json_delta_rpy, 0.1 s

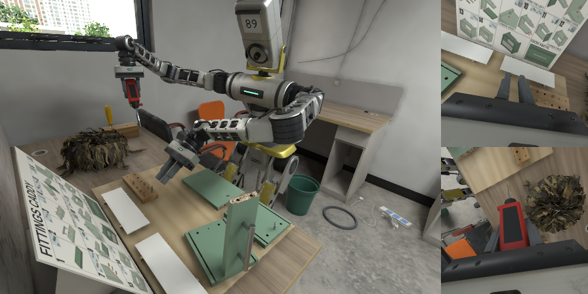R 426 -411 301, 4 15 -99, 96 -26 0, 42. L 556 8 132, 80 -3 -60, 4 -99 9, 17. Base. Camera 869 530 533, -67 -60 -43, -69 72 6

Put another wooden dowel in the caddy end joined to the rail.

{"right": {"grip": 0.29}, "left": {"position": {"x": 3.5, "y": -12.7, "z": -5.5}, "rotation": {"roll": 0.6, "pitch": 3.6, "yaw": -1.0}}}
